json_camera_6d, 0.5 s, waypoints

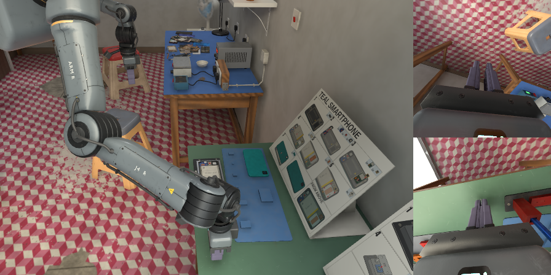R 26 302 776, -3 82 58, -10 -58 81, 2. L -342 -260 1360, -3 82 57, -31 -55 77, 15. Base. Camera 721, 3 -82 -58
{"right": {"position": [0.026, 0.302, 0.776], "rotation": [-0.994, 0.037, -0.100, -0.103, -0.577, 0.810], "gripper": 0.002}, "left": {"position": [-0.342, -0.260, 1.360], "rotation": [-0.951, 0.152, -0.268, -0.306, -0.554, 0.774], "gripper": 0.015}, "base": [0.000, 0.000, 0.000]}

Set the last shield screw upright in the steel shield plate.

{"right": {"position": [-0.034, 0.269, 0.788], "rotation": [-0.991, 0.128, -0.033, -0.102, -0.581, 0.807], "gripper": 0.006}, "left": {"position": [-0.342, -0.260, 1.360], "rotation": [-0.951, 0.152, -0.268, -0.306, -0.554, 0.774], "gripper": 0.015}, "base": [0.000, 0.000, 0.000]}
